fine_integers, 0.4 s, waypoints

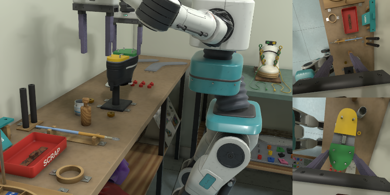R 432 -45 218, 0 0 -100, 100 2 0, 99. L 392 362 291, 0 0 -100, 100 -1 0, 70. Base. Camera -19 1282 485, 24 -91 -32, -96 -27 4
43178,-4524,21779,-22006,-22362,4,9886,39239,36219,29135,22323,22069,-8,6978,0,0,0

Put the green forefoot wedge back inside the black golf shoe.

43176,-4523,21679,-22020,-22366,-9,11985,39238,36219,29132,22321,22064,-12,6978,3,2,0
